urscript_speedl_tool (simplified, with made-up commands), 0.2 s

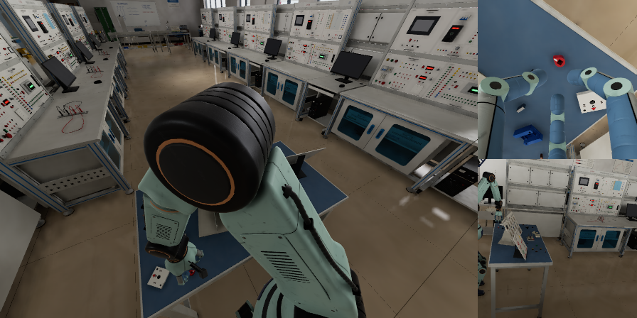R -178 659 158, -1 100 0, -87 0 -50, 28, tips 0 -22 147, 19 11 147, -19 11 146. Base. Camera 748, 0 68 74, 100 0 0

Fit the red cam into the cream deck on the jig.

speedl(in_tool([0.000, 0.000, 0.000, 0.00, 0.00, 0.00]), a=5)
rq_move(206)
set_thumb([0.000, 0.000, 0.000])
set_index([0.000, 0.000, 0.000])
set_middle([0.000, 0.000, 0.000])
set_base([0.000, -0.003, 0.00])
